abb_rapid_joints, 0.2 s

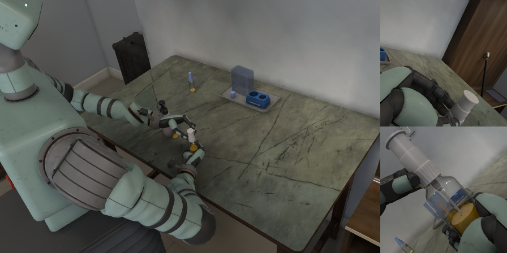R joints 34 17 -82 72 74 56 31, 427 78 88, 29 95 7, 96 -29 3, 0, tips -17 19 86, 17 29 65, 5 25 62. L joints 23 46 -55 110 1 -10 124, 409 36 156, -1 -94 -33, -100 1 -1, 10, tips 10 -27 104, 18 -49 105, 4 -50 104. Torso joints 303. Base. Camera -11 -693 887, 39 66 -64, 79 -60 -14
T_ROB_R: MoveAbsJ [33.8,17.4,-81.7,72.0,74.4,56.1,30.8], vmax, fine, tool0;
T_ROB_R: g_MoveTo 0.0;
T_ROB_R: Set_thumb [-17.0,18.8,86.5];
T_ROB_R: Set_index [17.2,29.3,65.1];
T_ROB_R: Set_middle [4.6,25.4,61.7];
T_ROB_L: MoveAbsJ [23.2,46.5,-54.9,109.6,1.3,-9.8,124.2], vmax, fine, tool0;
T_ROB_L: g_MoveTo 10.1;
T_ROB_L: Set_thumb [10.5,-26.9,104.0];
T_ROB_L: Set_index [18.0,-48.9,104.7];
T_ROB_L: Set_middle [4.1,-50.3,104.3];
Set_torso [303.2];
Set_base [0.0,0.0,0.0];

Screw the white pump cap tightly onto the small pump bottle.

T_ROB_R: MoveAbsJ [38.4,20.2,-86.4,72.0,70.7,52.5,40.6], vmax, fine, tool0;
T_ROB_R: g_MoveTo 0.3;
T_ROB_R: Set_thumb [-17.0,18.9,86.5];
T_ROB_R: Set_index [17.3,30.6,58.5];
T_ROB_R: Set_middle [4.5,26.7,54.1];
T_ROB_L: MoveAbsJ [28.6,48.8,-59.7,107.3,2.8,-4.4,123.6], vmax, fine, tool0;
T_ROB_L: g_MoveTo 0.0;
T_ROB_L: Set_thumb [19.1,-68.3,77.5];
T_ROB_L: Set_index [15.9,-22.0,88.7];
T_ROB_L: Set_middle [4.2,-36.5,97.5];
